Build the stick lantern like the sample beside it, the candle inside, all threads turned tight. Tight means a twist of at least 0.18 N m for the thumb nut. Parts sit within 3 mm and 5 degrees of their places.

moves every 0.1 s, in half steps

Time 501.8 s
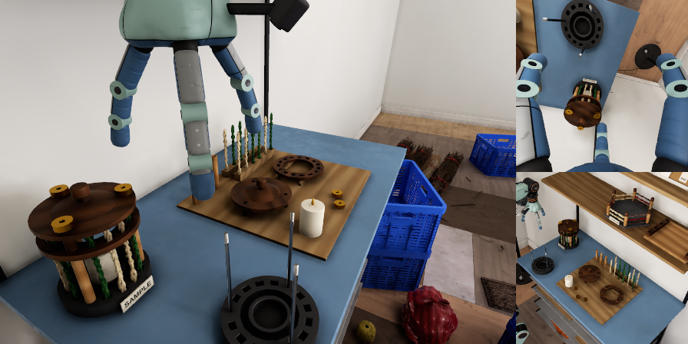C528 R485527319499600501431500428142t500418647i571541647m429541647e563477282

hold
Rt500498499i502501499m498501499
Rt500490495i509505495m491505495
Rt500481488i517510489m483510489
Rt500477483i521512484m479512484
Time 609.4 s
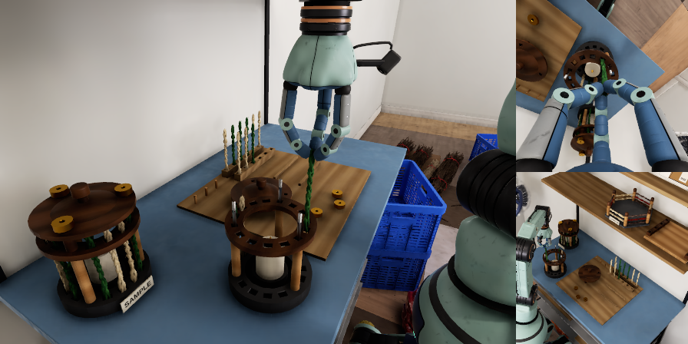C528 R520543351499600498461498408003t500494646i510504647m490504647e605470365

R500536504
R502548504498500500500
R502554504496500500500
R500564502
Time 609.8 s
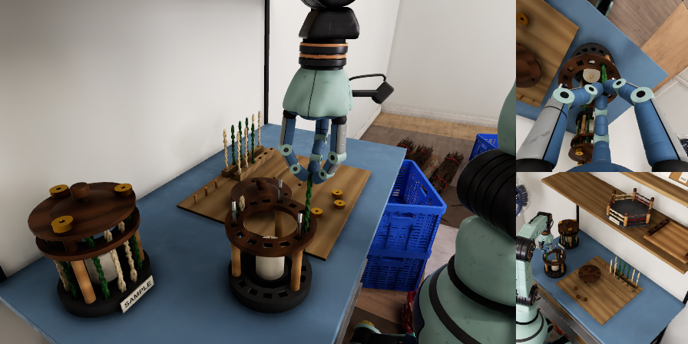C528 R520554352498600496461496408003t500494646i510504647m490504647e605470364

R500570502
R500564500
R502548500
R500532500
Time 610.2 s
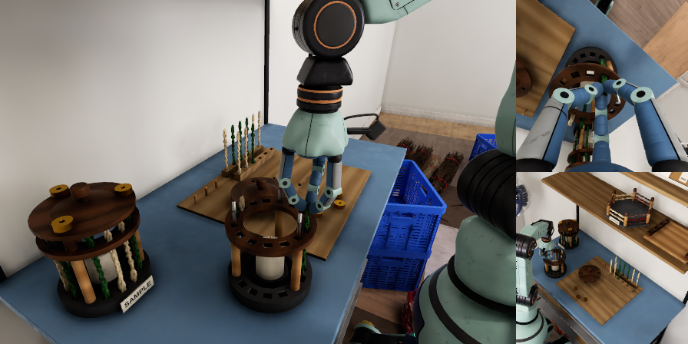C528 R520567352498600496461496408003t500494646i510504647m490504647e600469363

R500522500
R500518500
R500514500
R500508500
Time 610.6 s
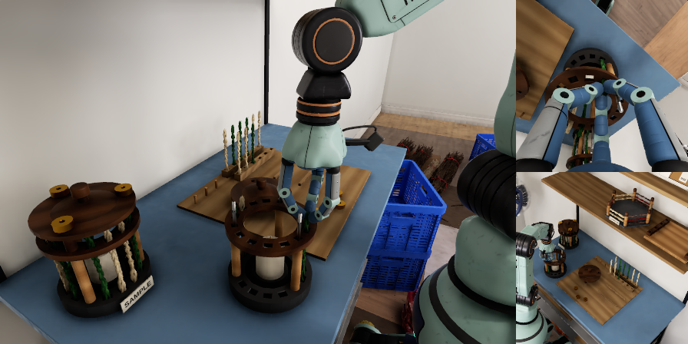C528 R520570352498600496461496408003t500494646i510504647m490504647e598469363

hold
hold
R500508500
R500514500t500501499i493498497m507498497
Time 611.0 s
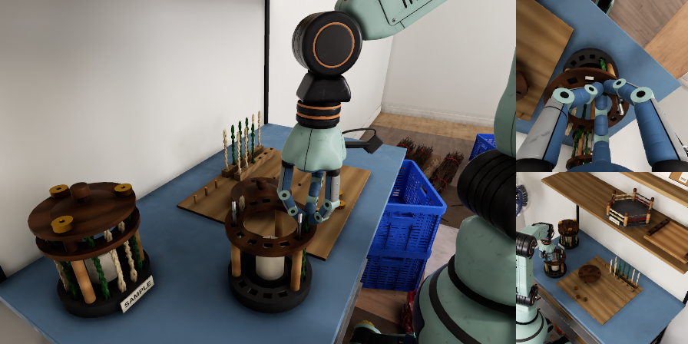C528 R520572352498600496461496408003t500494646i510504647m490504647e598469363

Ri498499499m502499499
Rt500499500i501501500m499501500
Rt500497500i503502500m497502500
Rt500495500i504503500m496503500
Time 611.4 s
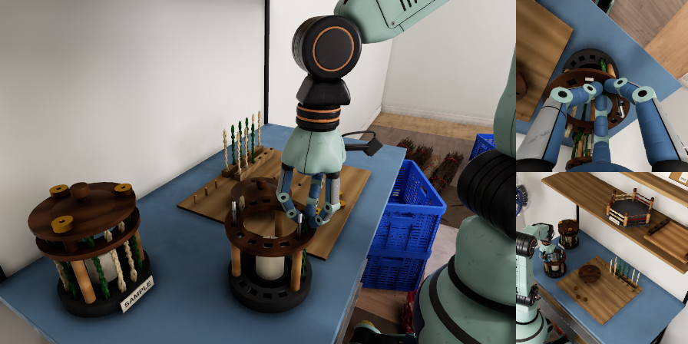C528 R520572352498600496461496408008t500491646i512506647m488505647e597469363

Rt500491501i506504500m494505500
Ri503503500m497503500
hold
R500498500t500496500i502501500m499501500
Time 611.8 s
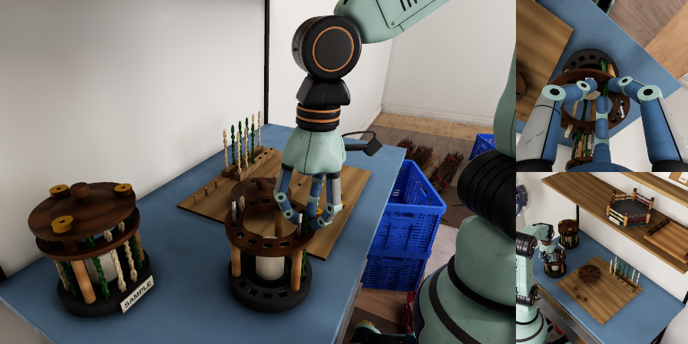C528 R520572352498600496461496408019t500483647i515509647m484509647e597469363

R500482502
R498466506i501501500
R495464522
R491470542
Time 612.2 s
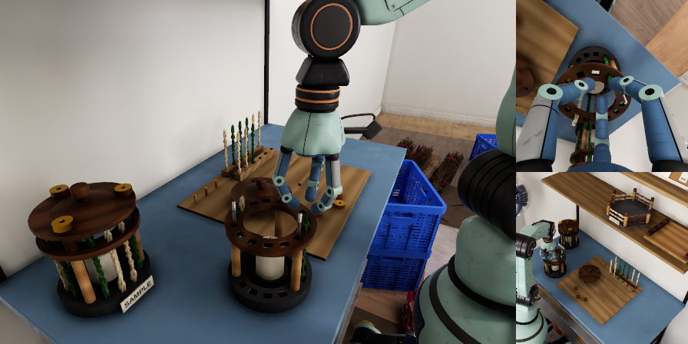C528 R519566355498600496461496408023t500481646i517510647m483509647e600469363

R486474564502502500500
R481474583
R479476593502502500500
R477476601502502498500
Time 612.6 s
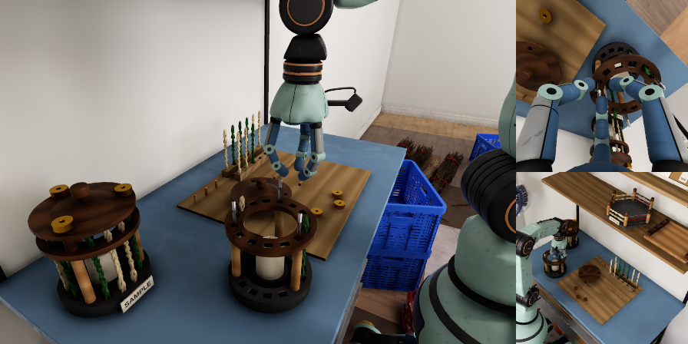C528 R515560374498600497460496409023t500481646i517510647m483509647e598469360

R477478603502504498500
R477486603
R477492603504502500500
R477498605504502500500
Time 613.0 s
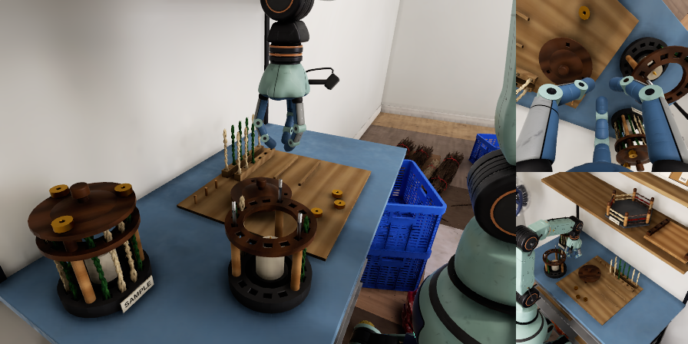C528 R511557396499600498458497409023t500481646i517510647m483509647e588470361

R477506605
R477512605502504500500
R475514603
R477514601504502500500
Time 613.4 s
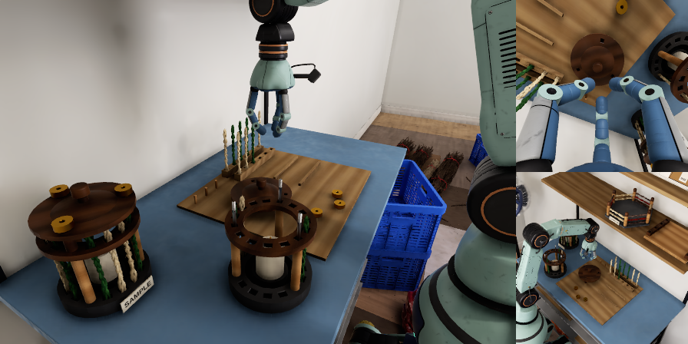C528 R506559419499600498456498410023t500481646i517510647m483509647e575474369

R477516601504502500500
R477516605504504500500
R475516605
R475516601
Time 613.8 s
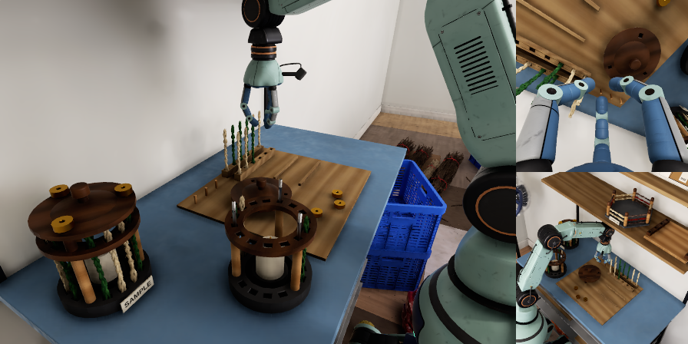C528 R502562442500600499454499411023t500481646i517510647m483509647e564481381

R477518603502502500500
R477516603502504500500
R479514595
R480514581504502502500
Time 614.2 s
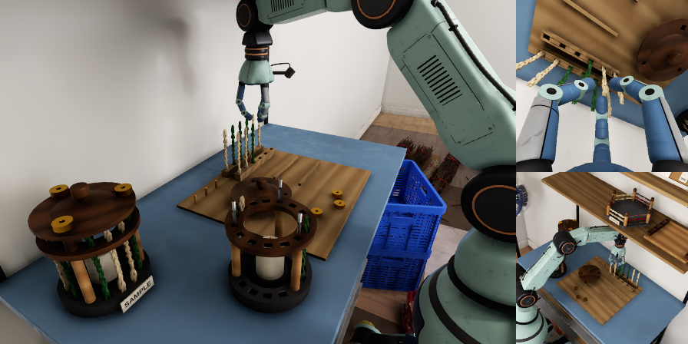C528 R497565463500600500453500412023t500481646i517510647m483509647e555493397

R486512556
R493510534
R496506516
hold
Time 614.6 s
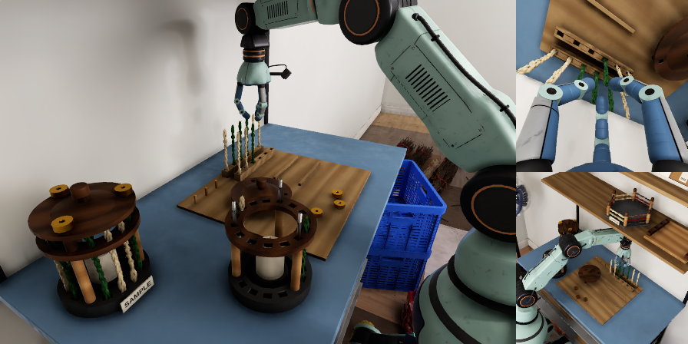C528 R496567470499600501452500412023t500481646i517510647m483509647e552500403

R500500500
hold
R500502500
R502514500
R504526500498502498500
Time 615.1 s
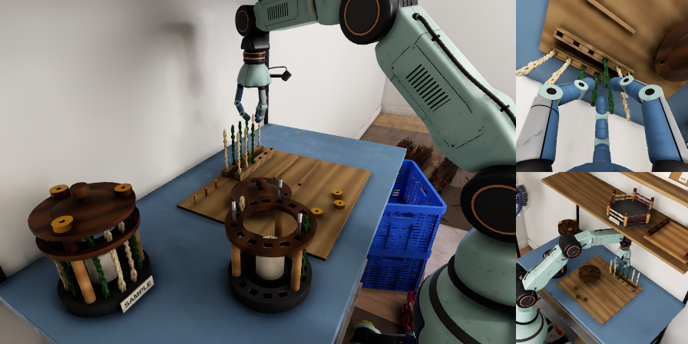C528 R496569470500600501452501412023t500481646i517510647m483509647e552500403

R504528500
R502524500
R500514498
hold
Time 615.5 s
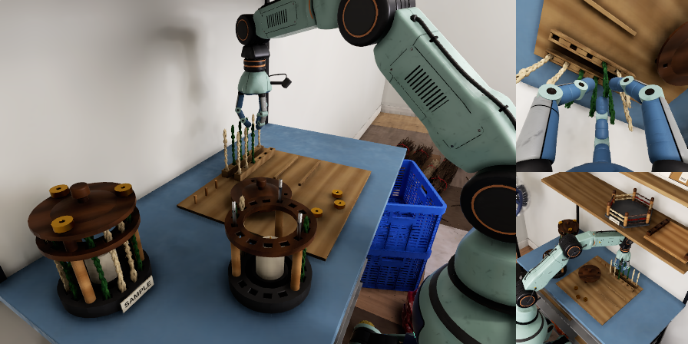C528 R496573470500600500452500413023t500481646i517510647m483509647e551501404

hold
Rt500505500i495497500m505497500
hold
Rt500505500i495497500m505497500
Rt500505500i494497499m505497499
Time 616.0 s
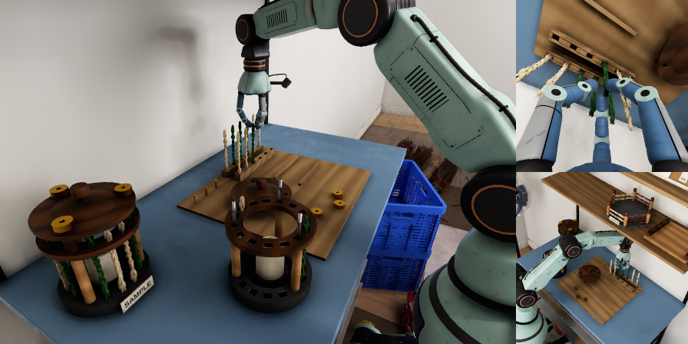C528 R496573470500600500452500413013t500486647i512507647m488507647e551501404

Rt500505500i495497499m505497499
Rt500505500i499499500m501500500
Rt500505500
Rt500505500
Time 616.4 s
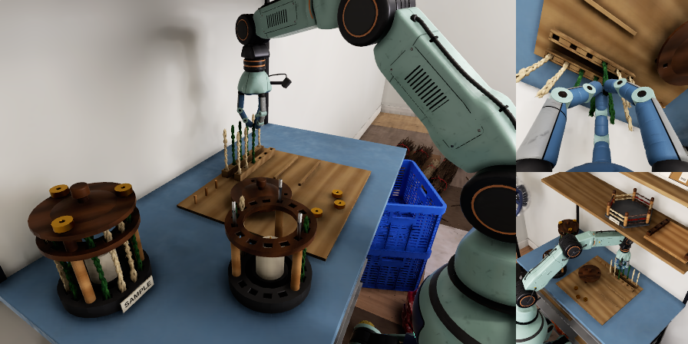C528 R496573470500600500452500413006t500492647i511505647m489506647e551501404

Rt500501499i496498498m504499498
Rt500502498i492496496m508496496
Rt500503497i491495495m509496495
Rt500503498
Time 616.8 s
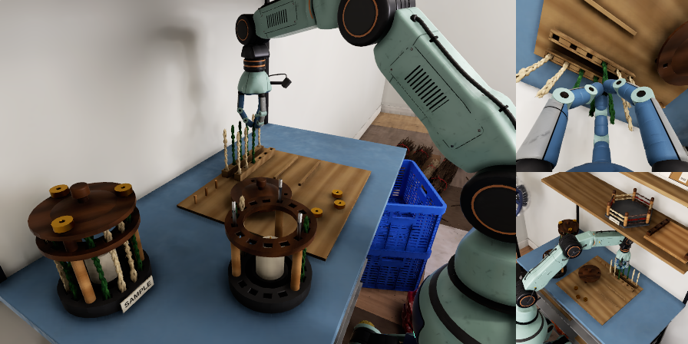C528 R496573470500600500452500413002t500494645i510504647m490504646e551501404

Ri492497496m508497496
Ri492498496
R498494500
R496486500m508498497
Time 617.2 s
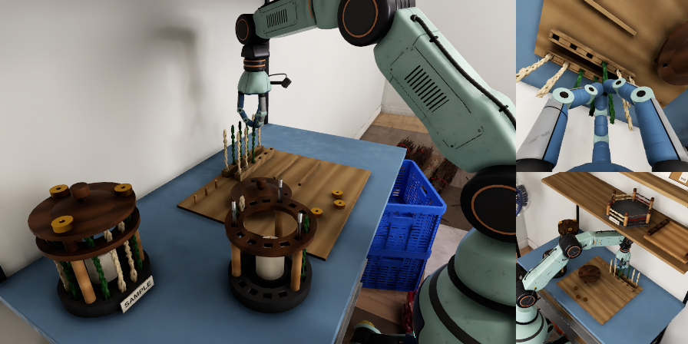C528 R496572470500600500452500413002t500494645i510504646m490504646e551501404

R496480500
R498476500
R500472500
R502474496
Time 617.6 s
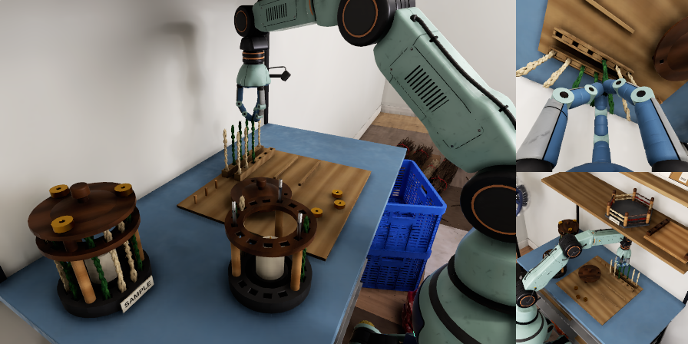C528 R496567470500600500452500413002t500494645i510504646m490504646e551500404

R509482482500510500500
R519490461500522500500m508498496
R532490435500534500500
R541488415500544500500
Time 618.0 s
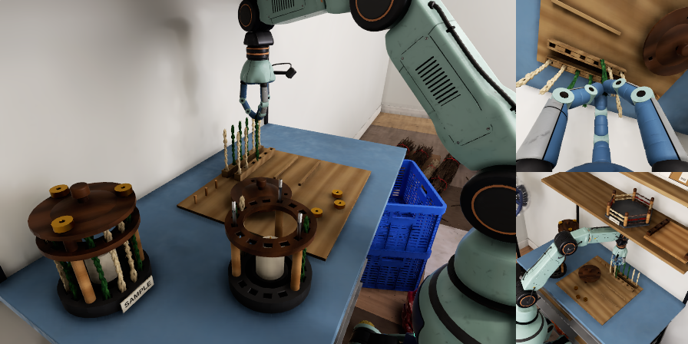C528 R500564462500600500439500421002t500494645i510504646m490504646e556492396

R545486405500548500500
R545486405500550500500
R545484401500552500500
R541482401500552500500t500502499
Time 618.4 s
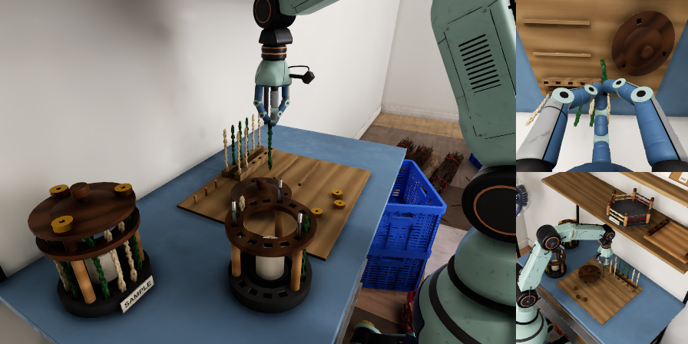C528 R509561440499600502414500450002t500494645i510504646m490504646e568478379

R535478401498552500500
R531476399498552500500
R525472397498550500500
R521468395498550500500
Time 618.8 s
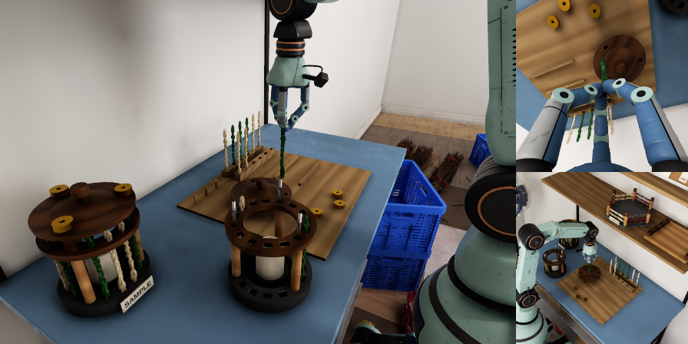C528 R516556418498600502401499486002t500494645i510504646m490504646e582471364

R513464398498550500500
R507462400498550500500
R503458400498550500500
R499456398498548500500
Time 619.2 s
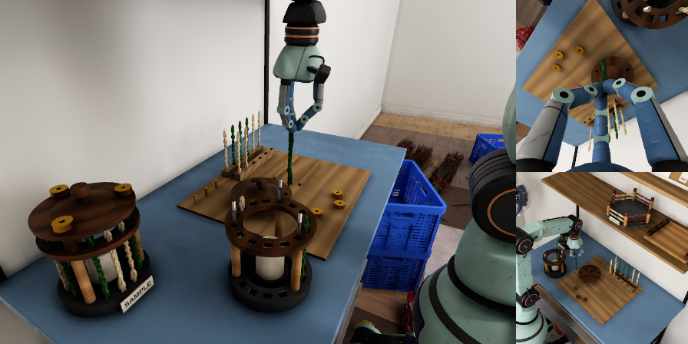C528 R518548396498600503403497524002t500494645i510504646m490504646e596469357

R497456398496548500500
R497456402496546500500
R495460412498542500500m509498496
R496470428498534500500
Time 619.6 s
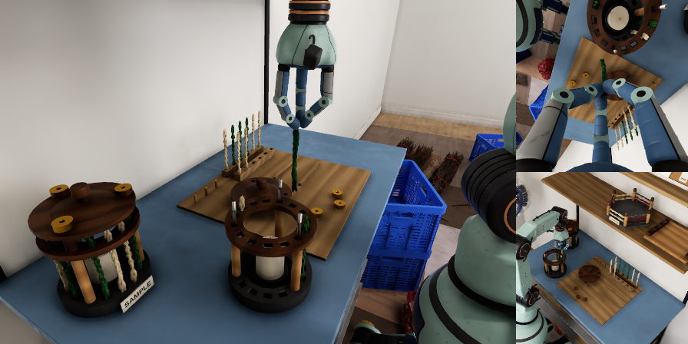C528 R517540375498600503417497555002t500494645i510504646m490504646e604469359

R496490448498524500500
R497508468498514500500
R498510486498508500500
hold
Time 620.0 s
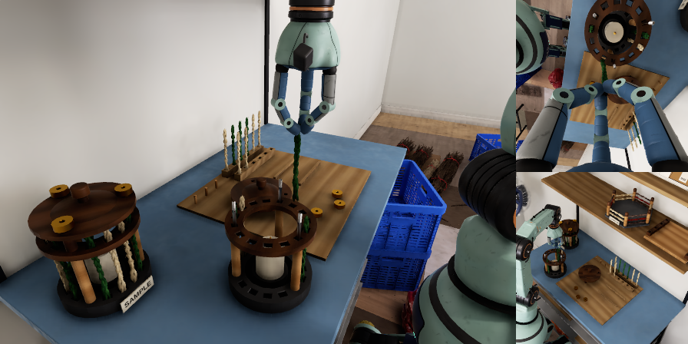C528 R517539367498600502425497566002t500494645i510504646m490504646e604469361

hold
R496500500
R490504498
hold
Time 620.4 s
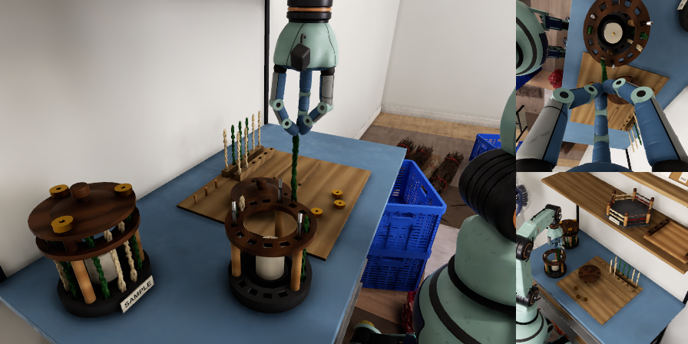C528 R516540367498600502425497566002t500494645i510504646m490504646e603469361

R498502500
R500504500
R500508500
R500510500
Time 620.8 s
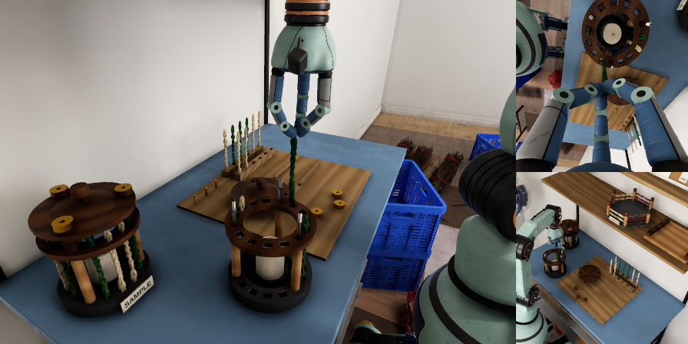C528 R516541367498600502425497566002t500494645i510504646m490504646e603469361

R500510500
R500508500
hold
hold
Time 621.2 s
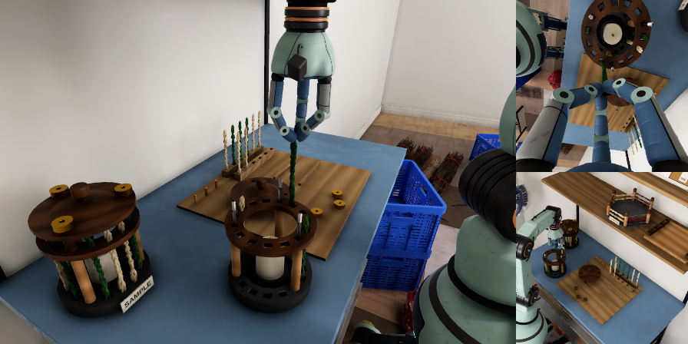C528 R516542367498600502425497566002t500494645i510504646m490504646e603469361

Ri491499496
hold
hold
hold
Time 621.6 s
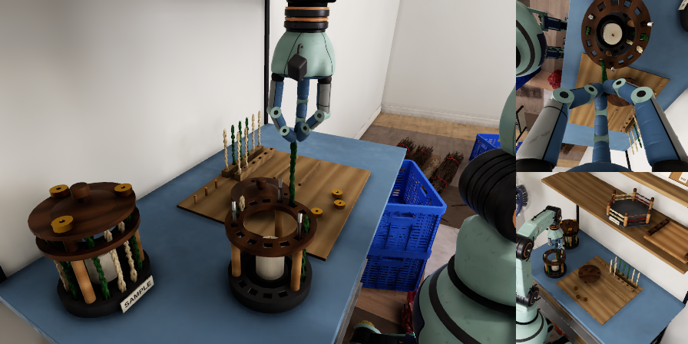C528 R516542367498600502425497566002t500494645i510504646m490504646e603469361

hold
Ri492498496
hold
hold
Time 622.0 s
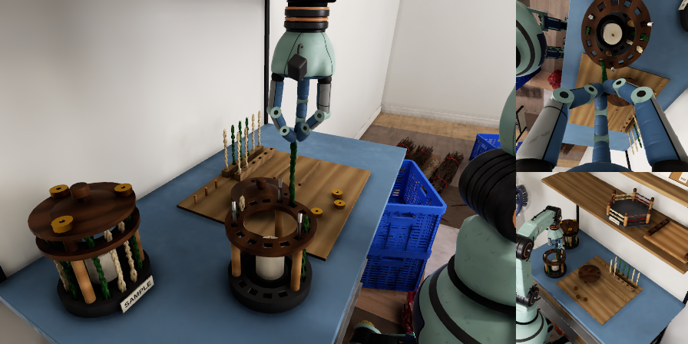C528 R516542367498600502425497566002t500494645i510504646m490504646e603469361

hold
R502516500500500502500
R504536500
R504548500500498502500t500501499
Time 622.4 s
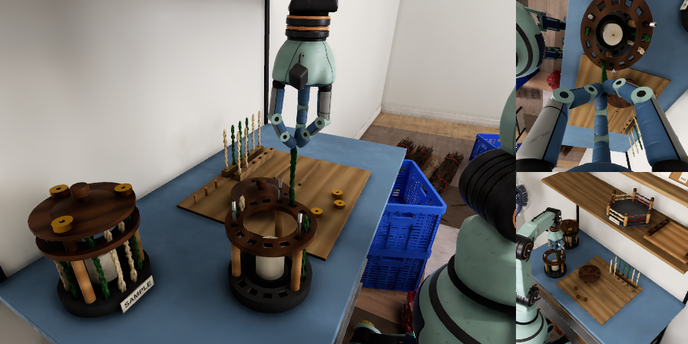C528 R516546367497600502425497566002t500494645i510504646m490504646e603469361

R504554500
R502564500500500502500
R500570500
R500562500
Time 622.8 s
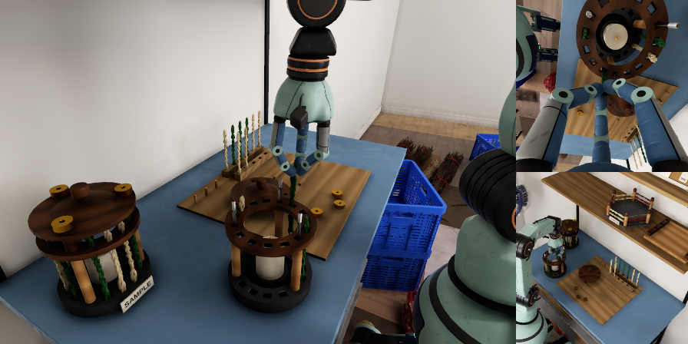C528 R516560367496600502424496565002t500494645i510504646m490504646e600469361

R502550500
R502532500
R500520500
R500516500
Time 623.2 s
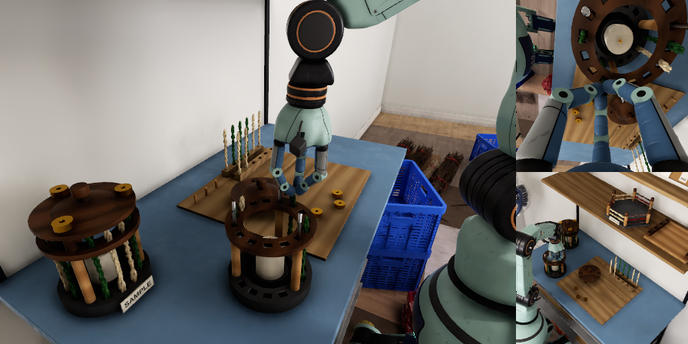C528 R516568367496600502424496565002t500494645i510504646m490504646e597469361

R500516500
R500510500
hold
hold
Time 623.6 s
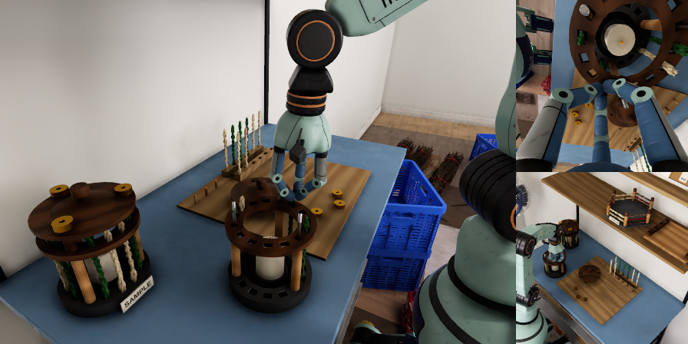C528 R516570367496600502424496565002t500494645i510504646m490504646e596469361

R500506500
R500512500t500501500i494498498m507499497
R500510500i498499499m503500499
Rt500499500i501501500m499501500
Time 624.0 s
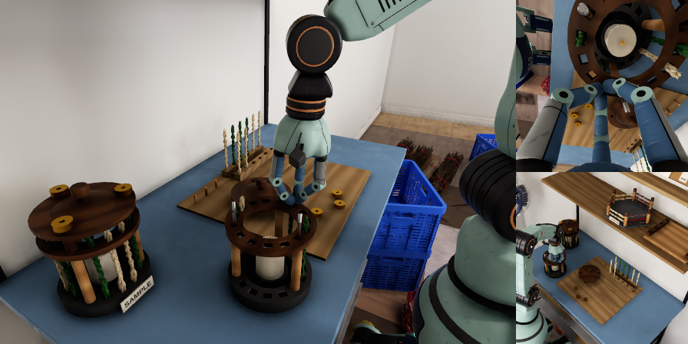C528 R516572367496600502424496565003t500494645i511504647m490504646e596469361

Rt500497500i502502500m497502500
Rt500494500i504503500m496503500
Rt500492501i505504500m494504500
Rt500493501i503503500m497503500
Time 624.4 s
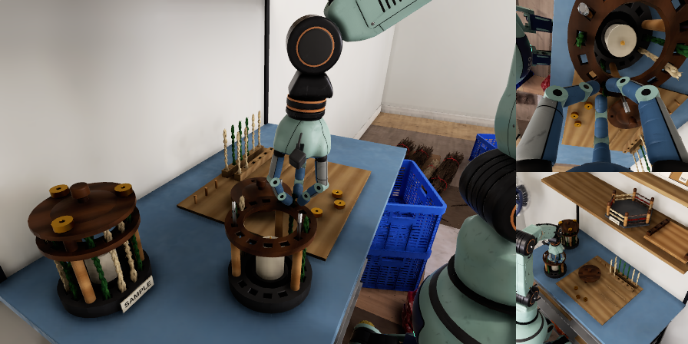C528 R517572367496600502424496565015t500486646i515507647m485507646e596469361

Rt500495501
R500496500t500495500i502502500m499502500
R500480500
R500460502t500498500
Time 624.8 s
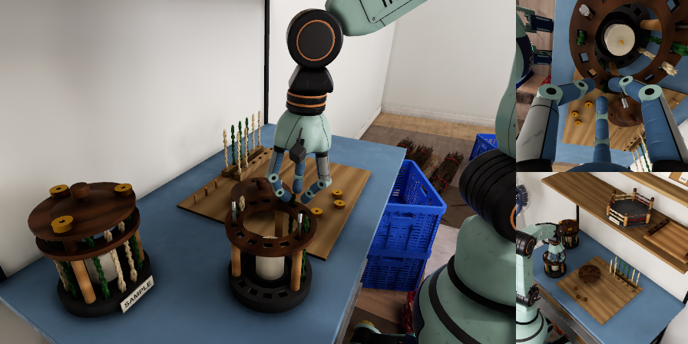C528 R517569367496600502424496565022t500481646i517509647m484509646e597469361

R500446502
R496442508500504500500
R489460524500512500500
R481482545500522498500
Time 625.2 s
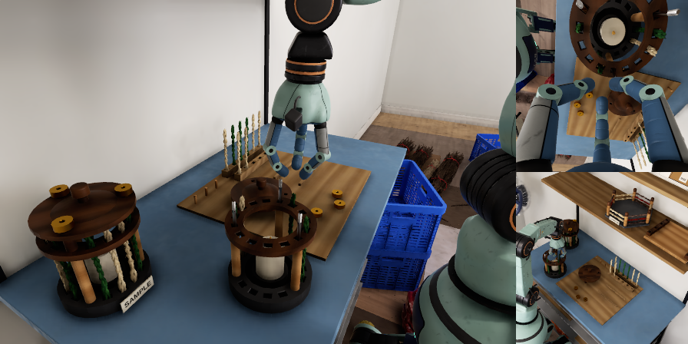C528 R515559371496600502429496570023t500481646i517509647m483510646e600469360

R472498567498532498500
R465508583498540500500
R461510595500544500500
R459510599500546500500
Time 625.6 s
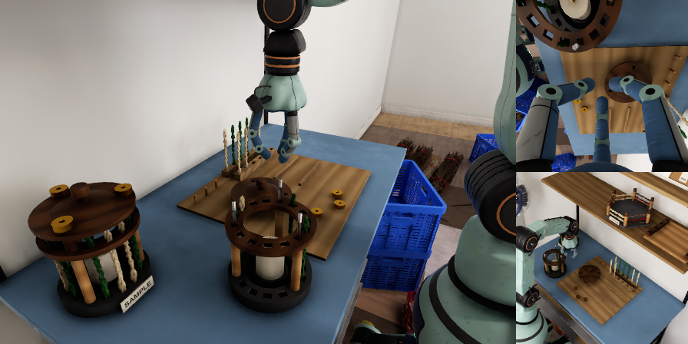C528 R508560389497600501453498588023t500481646i517509647m483510646e589470361

R459512597500546500500
R459512599500548500500
R459510599502548500500
R459510597502548500500
